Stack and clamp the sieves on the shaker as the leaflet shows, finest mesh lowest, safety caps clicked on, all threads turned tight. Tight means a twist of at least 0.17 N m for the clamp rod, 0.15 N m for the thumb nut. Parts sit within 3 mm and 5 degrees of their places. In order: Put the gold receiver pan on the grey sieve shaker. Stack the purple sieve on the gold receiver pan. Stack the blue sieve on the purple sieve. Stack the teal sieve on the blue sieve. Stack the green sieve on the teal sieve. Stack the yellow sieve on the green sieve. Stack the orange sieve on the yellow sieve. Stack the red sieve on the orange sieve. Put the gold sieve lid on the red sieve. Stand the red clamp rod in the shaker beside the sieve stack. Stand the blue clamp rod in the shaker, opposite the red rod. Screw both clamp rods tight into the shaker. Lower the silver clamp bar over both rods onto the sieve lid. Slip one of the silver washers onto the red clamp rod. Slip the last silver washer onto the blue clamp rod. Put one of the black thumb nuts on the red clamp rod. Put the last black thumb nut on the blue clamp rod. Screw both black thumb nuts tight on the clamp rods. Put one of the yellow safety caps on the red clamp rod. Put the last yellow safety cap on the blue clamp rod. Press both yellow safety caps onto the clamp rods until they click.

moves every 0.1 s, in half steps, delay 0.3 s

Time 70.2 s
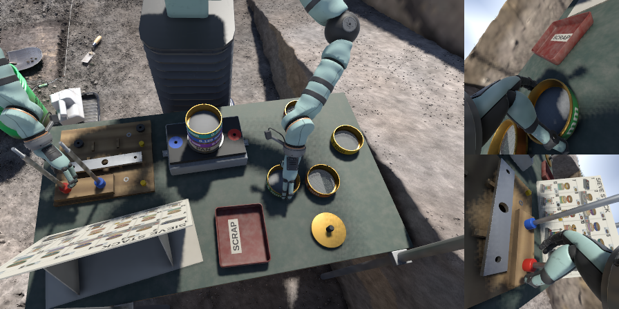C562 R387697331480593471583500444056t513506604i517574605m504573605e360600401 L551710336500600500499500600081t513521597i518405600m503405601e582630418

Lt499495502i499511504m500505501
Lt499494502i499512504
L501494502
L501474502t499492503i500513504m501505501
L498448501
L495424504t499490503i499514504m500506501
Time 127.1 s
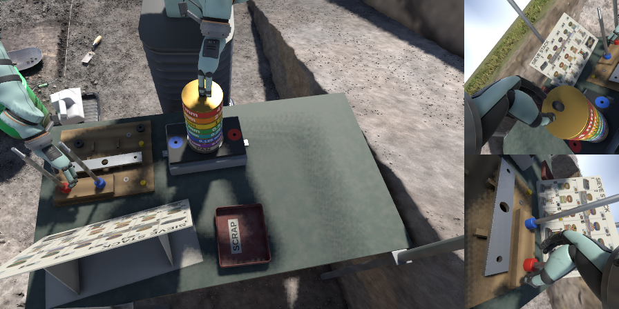C562 R387698331480593470583500444056t513505604i517574605m504573605e353613410 L493634366494600500507501600032t513483604i518438605m503439605e568568402

L595534508500496530500t500503500i500497500m500498500
L597538518502496530500m500498500
L592542528502496532500t500503500i500497500m500497500
L587550535501496534500
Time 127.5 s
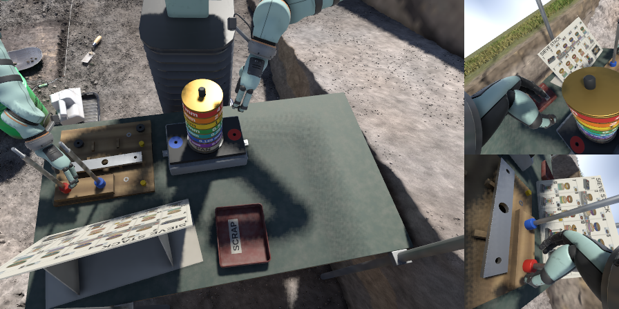C562 R387697331480593470583500444056t513505604i517574605m504573605e353613410 L510641363472596501505501600038t513486604i518436605m503435605e591579421

L570566531500496537500t500503500i500497500m500497500
L549576523500496537500
L528570514501498528500t500502500i499498500m500498500
L511552506501498519500
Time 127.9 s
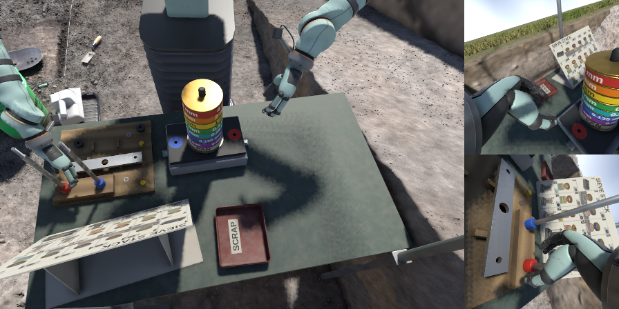C562 R387697331480593470583500444056t513505604i517574605m504573605e353613410 L532652369447585500502501600045t512489604i518432605m503432605e601583441

L502526504500498511500i500499500
L497506503
hold
hold
